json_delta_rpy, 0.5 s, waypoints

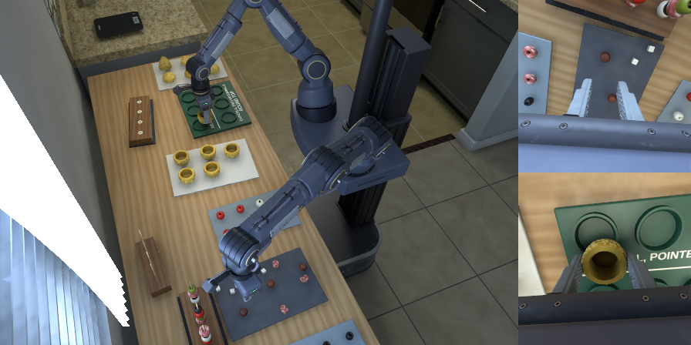R 483 -270 56, 0 0 -100, -1 -100 0, 56. L 599 507 166, 0 0 -100, 19 -98 0, 33. Base. Camera 716 932 1191, -22 -59 -78, -93 36 0

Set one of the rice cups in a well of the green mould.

{"right": {"position": {"x": 11.7, "y": 4.8, "z": 21.6}, "rotation": {"roll": 0.1, "pitch": 0.0, "yaw": 0.6}, "grip": 0.50}, "left": {"position": {"x": 0.1, "y": 0.6, "z": -0.4}}, "base": {"forward": -0.1, "left": 0.3, "turn_left": 0.0}}
